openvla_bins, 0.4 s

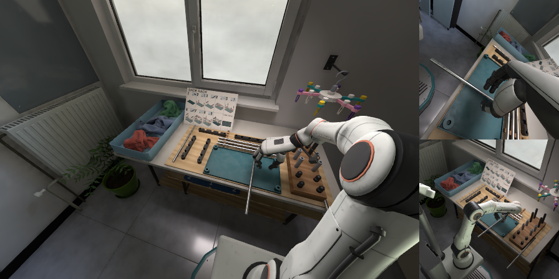R 294 136 737, 0 72 70, -95 -22 23, 32, tips 21 38 176, 33 92 178, 8 92 178, -14 57 94, -30 55 84. Base. Camera 731, 0 -73 -68

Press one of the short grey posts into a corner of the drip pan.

161 114 125 126 133 133 25 128 134 127 128 126 127 128 126 127 128 128 127 128 128 126 128 128 128
